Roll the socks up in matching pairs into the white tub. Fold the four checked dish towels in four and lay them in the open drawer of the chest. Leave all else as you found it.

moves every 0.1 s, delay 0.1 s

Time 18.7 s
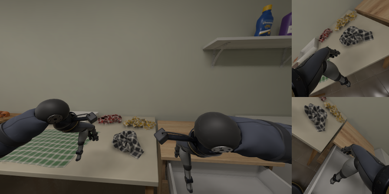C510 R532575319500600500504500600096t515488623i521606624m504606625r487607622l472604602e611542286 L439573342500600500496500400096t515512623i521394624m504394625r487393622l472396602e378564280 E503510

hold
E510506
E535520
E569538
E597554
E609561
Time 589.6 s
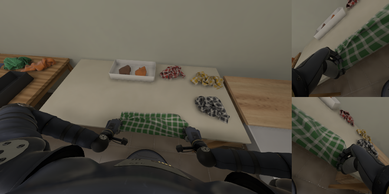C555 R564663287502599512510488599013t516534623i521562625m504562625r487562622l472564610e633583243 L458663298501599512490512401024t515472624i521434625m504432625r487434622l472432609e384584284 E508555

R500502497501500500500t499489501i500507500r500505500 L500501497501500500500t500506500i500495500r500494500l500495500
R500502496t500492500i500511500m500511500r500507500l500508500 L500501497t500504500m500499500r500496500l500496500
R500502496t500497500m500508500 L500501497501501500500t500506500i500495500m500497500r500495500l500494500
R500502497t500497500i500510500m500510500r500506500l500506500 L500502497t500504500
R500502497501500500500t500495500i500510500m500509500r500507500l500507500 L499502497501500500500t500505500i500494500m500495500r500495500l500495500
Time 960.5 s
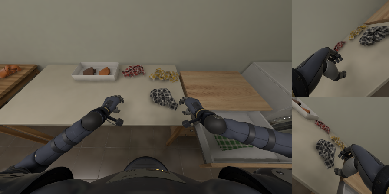C552 R557627326493593537483463591040t515519624i521574625m504574625r488574622l473577609e636575250 L462627329508593536478537410039t515480624i521426625m504426625r487426622l472424609e389611243 E500552

R500502504499497499500
R500502509497493499500
R500502511496491498500
R501503512497491498500l500499500
R501505513496490498500
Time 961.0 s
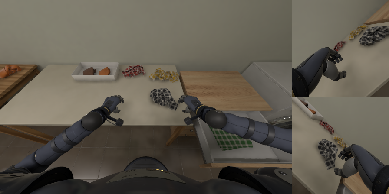C552 R557628330492594532473467591040t515519624i521574625m504574625r488574622l473577609e636574251 L462627329508593536478537410039t515480624i521426625m504426625r487426622l472424609e389611243 E500552

R501507513495488498500t500501500i500499500r500499500
R500508514495487498500m500499500
R500510516495486497500
R501513516495485497500
R501515516495484497500l500499500
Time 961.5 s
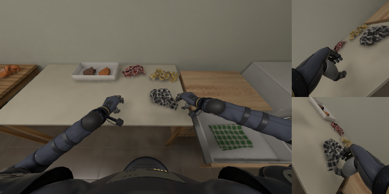C552 R557633337490597521451477584038t515520624i521573625m504573625r488574622l473576609e635572257 L462627329508593536478537410039t515480624i521426625m504426625r487426622l472424609e389611243 E500552

R500516516494484497500t500501500i500499500
R500516516494485497500r500499500
R500516514495485497500t500505500i500497500m500498500
R499517513495485496500t500501500i500499500m500499500
R498518511496486496500
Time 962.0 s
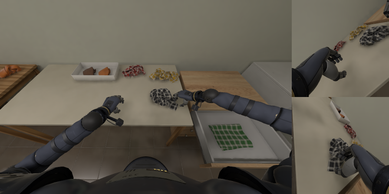C552 R558642345492599508428489568034t515523624i521571625m504572625r488573622l473575609e631572268 L462627329508593536478537410039t515480624i521426625m504426625r487426622l472424609e389611243 E500552

R498518509497488496500t500498500i500501500
R497518508497489496500
R497518507498490497500e488507515
R497517506498491497500
R498515505498492497500
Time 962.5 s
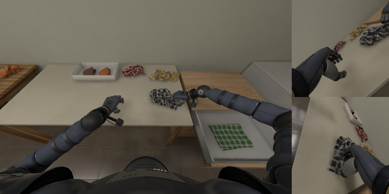C552 R556652350498600501414497551036t515521624i521572625m504572625r488573622l473575609e624576278 L462627329508593536478537410039t515480624i521426625m504426625r487426622l472424609e389611243 E500552

R498509503
R499503501
hold
hold
R500503500
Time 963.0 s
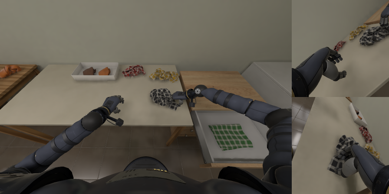C552 R556655351500600500411500547036t515521624i521572625m504572625r488573622l473575609e620578282 L462627329508593536478537410039t515480624i521426625m504426625r487426622l472424609e389611243 E500552

R499507501
R499510501500499499500
R499511501
R499511501
R499511501
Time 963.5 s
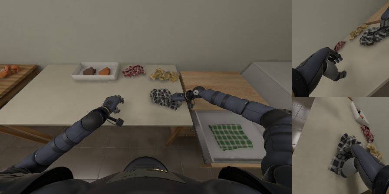C552 R555660351500600500411501546036t515521624i521572625m504572625r488573622l473575609e619580282 L462627329508593536478537410039t515480624i521426625m504426625r487426622l472424609e389611243 E500552

R499510501501500500500
R499508500
hold
R500501500
hold
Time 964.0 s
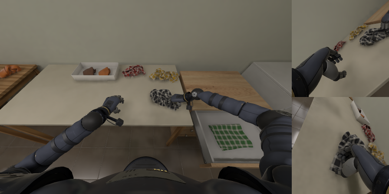C552 R555663352500600501411500546036t515521624i521572625m504572625r488573622l473575609e618583283 L462627329508593536478537410039t515480624i521426625m504426625r487426622l472424609e389611243 E500552

Rr500501500
hold
R500501500
R500503500
R500503500
R500503500
R500503500
R500504500
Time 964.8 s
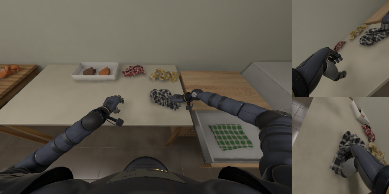C552 R555664352500600501411500546036t515521624i521572625m504572625r488573622l473575609e617583283 L462627329508593536478537410039t515480624i521426625m504426625r487426622l472424609e389611243 E500552

hold
Rt500503500i500498500m500498500r500498500l500497500
Rt500509498i500496499r500494500l500494500
Rt501520495i500490498m500495499l500494500
Rt502527492i500487497m500493498r500495500l500495500
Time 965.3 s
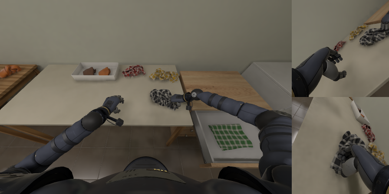C552 R555664352500600501411500546029t515526623i521569625m504570625r488569622l473571609e617584283 L462627329508593536478537410039t515480624i521426625m504426625r487426622l472424609e389611243 E500552

Rt502523492i500488497m500493498r500497500l500497500
Rt502516494i500490497m500493499r500496500l500496500
Rt501505499i500494499r500496500l500496500
R500503499t500499502i500497500m500498501r500496500l500496500
Rt499495503i499498501r500496500l500496500
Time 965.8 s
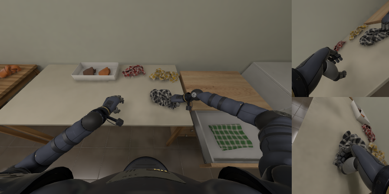C552 R555665352500600501411500546001t517545619i521560623m504562623r488563622l473565609e617584283 L462627329508593536478537410039t515480624i521426625m504426625r487426622l472424609e389611243 E500552

Rt499494503i499499501r500496500l500496500
R501504499t499495502i500500501m500500501
R501505499t500495502i500502501m500501501r500499500l500499500
Rt499493502i500505501m500502501r500504500l500504500
Rt499491502i500507501m500504501r500506500l500506500
Rt499490502m500504502r500506500l500506500
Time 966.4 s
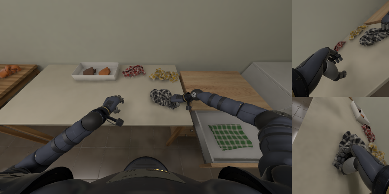C552 R555665353500600501411499546008t516538623i521559624m504561624r488560622l473563609e617584283 L462627329508593536478537410039t515480624i521426625m504426625r487426622l472424609e389611243 E500552

Rt500490502i501507502m500504502
R501505498t500495502i501502502m500500502r500499500l500499500
R501505498t501504499i500499500m500501500r500495500l500495500
Rt501514496i500494498m500498499
R501505498t502519494i499492497m500496498r500496500l500495500
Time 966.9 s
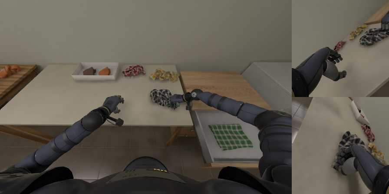C552 R555664352500600501411499546014t515533624i521562625m504563625r487562622l473564609e617584283 L462627329508593536478537410039t515480624i521426625m504426625r487426622l472424609e389611243 E500552

Rt501516495i500493498
Rt502520490i499489496m500494498
Rt504525486i499486494m501493498r500499500
R501504499t504526485i499484494m501492498
Rt504526485r500499500l500499500
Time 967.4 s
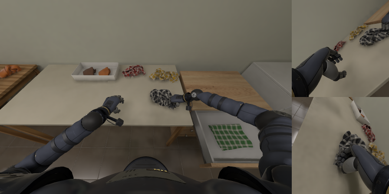C552 R555665352500600501411500546000t516545621i520559624m504558623r488558621l473560609e617584283 L462627329508593536478537410039t515480624i521426625m504426625r487426622l472424609e389611243 E500552

Rt504526485i500483494m500493498r500498500l500498500
Rt504527484i500482493m500493497
Rt504528484r500498500l500498500
Ri499481493m500493497r500498500
hold
Rt504528484i499481492m500492497l500499500
Ri500480492r500499500
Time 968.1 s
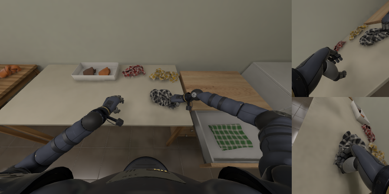C552 R555665352500600501411499546000t515545621i520558625m504556624r488555621l473557609e617584283 L462627329508593536478537410039t515480624i521426625m504426625r487426622l472424609e389611243 E500552

Rl500499500
Rt505529483r500499500
R501501499m501492497l500499500 L500500501
R500492500499501500500m501492496 L499499502501501500500
R499483501500501501500t505530483r500499500 L498498502502501499500
R498476502501501502500i499479491m500491496l500499500 L498498502502501499500
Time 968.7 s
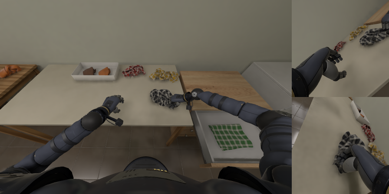C552 R555662352500600500411500547000t516546621i520559625m505556624r487554622l473556609e617583283 L462627329509592537477538410039t515480624i521426625m504426625r487426622l472424609e388611243 E500552

R497474501 L498497502503501499500
R497474501500502501500r500499500 L498497502503501499500
R497474502500502502500i504478491 L498497503502501499500
R496472503501502503500 L498497504502500497500
R496471502502502504500i504477491 L497496504502499495500
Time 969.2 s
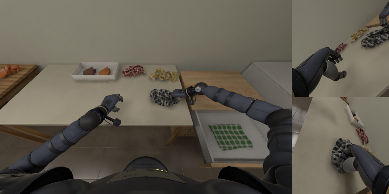C552 R553648353496600502413496549000t514547621i516560625m504556624r487553622l473555609e621578281 L461625331511590541477543413039t515480624i521426625m504426625r487426622l472424609e387609241 E500552

R495469503503503505500l499499500e507487497 L496495504501497493500
R494468504504503505500 L495494505500496491500
R493467505504503506500t506530482m501491496 L495493506499496489500
R491466506504503507500 L495493507499495488500
R489464507505504507500i504477490r500499500 L494492508500495488500
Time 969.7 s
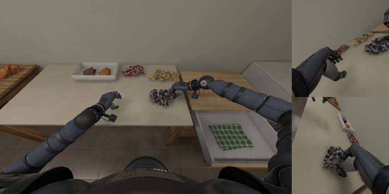C552 R550631355487599509417484553000t514546622i516559625m504555624r487553622l472554609e625572279 L459622334524587542489546412039t515480624i521426625m504426625r487426622l472424609e386609239 E500552

R488463508505504507500 L494491508500495488500
R487462509505504507500 L493490508499495487500
R486460510506504507500 L493490509499494486500
R485459511506504508500e500489504 L494490510499494486500
R484458511506504508500 L495489509500494486500
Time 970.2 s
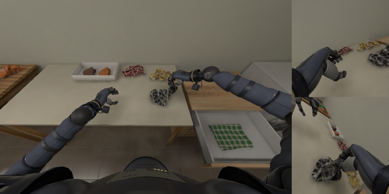C552 R542610361475595520424468557000t516547621i519559626m504555624r487552622l472554609e626568279 L456617338540580545510545411039t515480624i521426625m504426625r487426622l472424609e387610236 E500552

R484458511506504508500 L495488509500494486500
R484458510506504508500 L496489509499494486500
R485457510506504508500 L497489509499494486500
R486457509507505508500 L498490508500494486500
R487457508507505508500 L499490508500494486500e513510501
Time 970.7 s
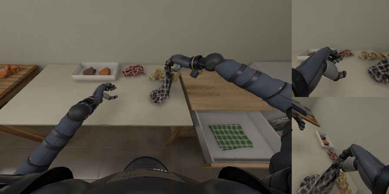C552 R533586367464587532434451558000t516547621i520559626m504555624r487552622l472554609e624564283 L455610344555568549531538413039t515480624i521426625m504426625r487426622l472424609e392614236 E500552

R487457508508505507500 L500490507500494487500
R487459507508505506500 L501490507499495488500
R487461507507505506500 L501490507499495488500
R488462508507504506500 L501490507500495488500
R489463507507504506500 L502492506500495488500
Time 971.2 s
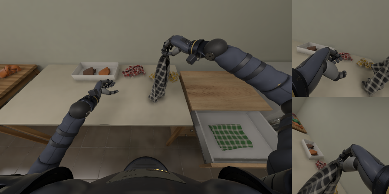C552 R525562372456576548448435555000t516547621i520559626m504555624r487552622l472554609e620561288 L455604348565552555549527417039t515480624i521426625m504426625r487426622l472424609e401621237 E500552

R490464506507504506500e490498511 L502492506499495489500
R490466506507504506500e490497511 L502491505499495490500
R490468506506504505500e488501512 L503491505500496490500
R491470506506504505500e489501511 L503493505500496490500
R491472505506504504500e487500512 L503493504500496491500
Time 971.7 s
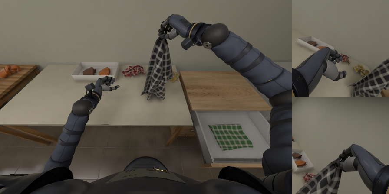C552 R520545376453566559458425551000t516547621i520559626m504555624r487552622l472554609e616561293 L457599351569541560559517421039t515480624i521426625m504426625r487426622l472424609e409626239 E500552

R491473504505503504500 L504493503500497492500
R492474504505503504500 L504493504500497492500
R493475504505503504500 L503494504499497493500
R493477504504503504500 L503494503499497493500
R493478504504503504500 L503494503500497493500
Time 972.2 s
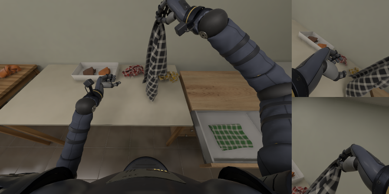C552 R515529379453556568468417546000t516547621i520559626m504555624r487552622l472554609e608561300 L459595353571530564566505425039t515480624i521426625m504426625r487426622l472424609e420630242 E500552

R493479503504502503500 L504495503500497493500
R495482503504502503500 L503496502500498494500
R498490502 L502497501500499497500
R499497500
hold
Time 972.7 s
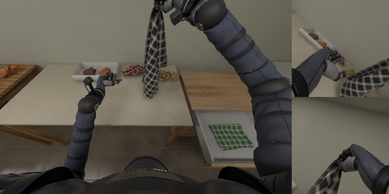C552 R513522380452551572472414542000t516547621i520559626m504555624r487552622l472554609e604560303 L460593355571524566569500427039t515480624i521426625m504426625r487426622l472424609e425631243 E500552

hold
hold
hold
hold
hold
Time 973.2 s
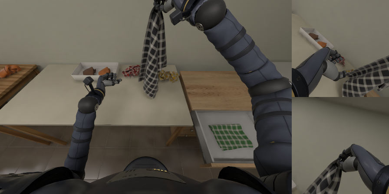C552 R513522380452551572472414542000t516547621i520559626m504555624r487552622l472554609e604560303 L460593355571524566569500427039t515480624i521426625m504426625r487426622l472424609e425631243 E500552

hold
hold
hold
hold
hold
